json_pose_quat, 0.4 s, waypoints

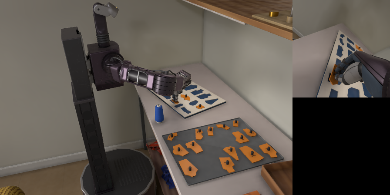R 386 -151 64, 0 0 -100, 10 99 0, 3, tips 13 30 105, 21 45 106, 5 46 106, -8 35 47, -18 35 43. Base. Camera -91 -1298 782, 22 84 -49, 95 -30 -8
{"arm": {"position": [0.386, -0.151, 0.064], "rotation": [0.001, 0.051, 0.999, 0.002], "gripper": 0.003, "thumb": [0.013, 0.030, 0.105], "index": [0.021, 0.045, 0.106], "middle": [0.005, 0.046, 0.106], "ring": [-0.008, 0.035, 0.047], "little": [-0.018, 0.035, 0.043]}, "base": [0.000, 0.000, 0.000]}

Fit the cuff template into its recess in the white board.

{"arm": {"position": [0.400, -0.094, 0.051], "rotation": [0.003, -0.010, 1.000, 0.003], "gripper": 0.000, "thumb": [0.013, 0.040, 0.102], "index": [0.019, 0.040, 0.104], "middle": [0.004, 0.041, 0.103], "ring": [-0.008, 0.036, 0.047], "little": [-0.018, 0.034, 0.044]}}
